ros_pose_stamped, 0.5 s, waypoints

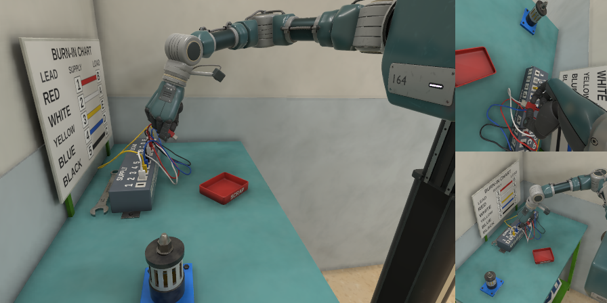R 551 -259 960, 8 -41 -91, 42 84 -34, 4, tips 18 33 106, 18 59 108, 6 45 63, -10 43 56, -22 42 51. Base. Camera 520 414 1194, -18 -90 -39, -98 18 4
pose: {position: {x: 0.5514, y: -0.2590, z: 0.9600}, orientation: {x: 0.200, y: 0.956, z: -0.196, w: 0.085}}
gripper: {position: 0.0039}
thumb: {thumb_x: 0.0183, thumb_y: 0.0331, thumb_z: 0.1063}
index: {index_x: 0.0182, index_y: 0.0592, index_z: 0.1080}
middle: {middle_x: 0.0064, middle_y: 0.0447, middle_z: 0.0628}
ring: {ring_x: -0.0099, ring_y: 0.0431, ring_z: 0.0557}
little: {little_x: -0.0219, little_y: 0.0419, little_z: 0.0506}
base: {forward: 0.0000, left: 0.0000, turn_left: 0.000}

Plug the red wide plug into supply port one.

pose: {position: {x: 0.5891, y: -0.1945, z: 0.9524}, orientation: {x: 0.464, y: 0.851, z: -0.201, w: 0.141}}
gripper: {position: 0.0000}
thumb: {thumb_x: 0.0186, thumb_y: 0.0403, thumb_z: 0.1032}
index: {index_x: 0.0201, index_y: 0.0512, index_z: 0.1031}
ring: {ring_x: -0.0100, ring_y: 0.0433, ring_z: 0.0555}
little: {little_x: -0.0215, little_y: 0.0419, little_z: 0.0506}
base: {forward: 0.0000, left: 0.0002, turn_left: 0.000}
